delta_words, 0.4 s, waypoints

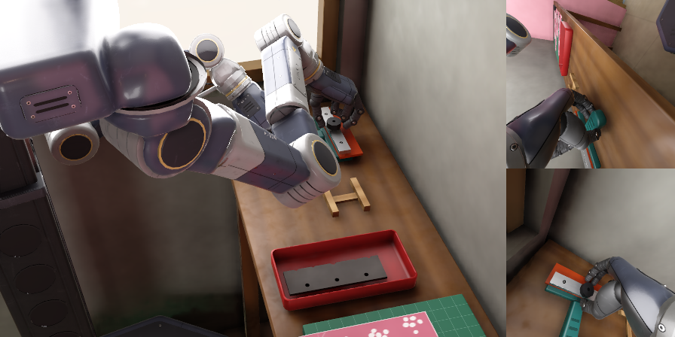R 138 789 1045, 0 100 -1, 100 0 8, 33, tips 15 22 124, 24 71 126, 6 71 125, -10 43 56, -22 42 51. L 31 816 1020, 58 76 28, -31 -11 95, 26, tips 15 -25 124, 24 -66 125, 6 -66 125, -10 -43 56, -22 -42 51. Base. Camera 1638, -2 66 75, 100 3 0

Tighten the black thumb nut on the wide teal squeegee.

R right 0 ccw 47 tipleft 1 open 1t500500500i500499500m500500500r500498508l501497506 L right 0 tipaway 0 close 14t504466487i498519493m500516493r500501500l501501500 B500500500
